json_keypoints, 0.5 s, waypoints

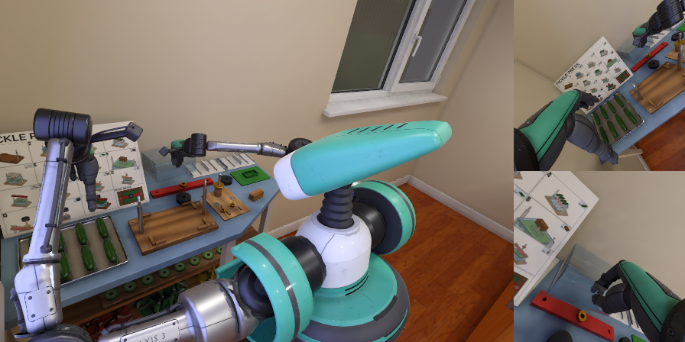R 726 45 135, 30 -5 -95, 95 -11 30, 0, tips 14 38 124, 24 52 126, 6 55 126, -10 43 56, -22 42 50. L 449 385 306, 0 0 -100, -99 17 0, 96, tips 15 12 123, 21 -106 124, 4 -106 125, -13 -107 122, -28 -104 102. Base. Camera -139 474 718, 61 -60 -52, -63 -76 15
{"right": {"points": [689.5, 50.0, 249.1, 716.0, 45.7, 131.7, 735.2, 43.4, 137.9], "thumb": [14.4, 38.1, 124.4], "index": [23.7, 52.0, 126.1], "middle": [6.4, 54.8, 125.6], "ring": [-10.1, 43.2, 55.7], "little": [-22.0, 41.8, 50.4]}, "left": {"points": [449.1, 385.5, 426.2, 391.7, 395.0, 306.3, 506.1, 375.7, 306.1], "thumb": [15.0, 12.0, 123.1], "index": [21.1, -105.7, 124.2], "middle": [4.0, -106.2, 125.3], "ring": [-12.5, -106.9, 121.5], "little": [-28.1, -104.4, 102.2]}, "base": [0.0, 0.0, 0.000]}

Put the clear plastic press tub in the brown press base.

{"right": {"points": [689.6, 51.1, 247.2, 716.6, 46.8, 129.9, 735.5, 44.5, 136.1], "thumb": [17.4, 48.1, 121.4], "index": [22.5, 47.3, 124.5], "middle": [6.0, 50.5, 123.5], "ring": [-10.2, 43.4, 55.6], "little": [-21.3, 41.0, 50.9]}, "left": {"points": [449.4, 385.2, 424.6, 392.0, 394.7, 304.7, 506.4, 375.4, 304.6]}}
